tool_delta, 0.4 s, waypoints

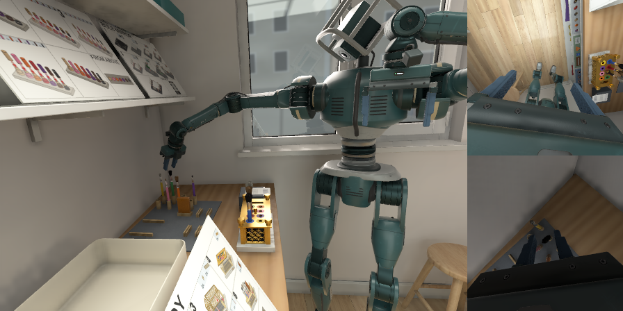R -329 315 1120, -38 87 32, 64 0 76, 36. L 377 85 579, 0 100 0, -84 0 54, 110. Base. Camera 517, -2 24 97, 100 6 0

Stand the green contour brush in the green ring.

R458500569500500500500 L500500500 B500500500
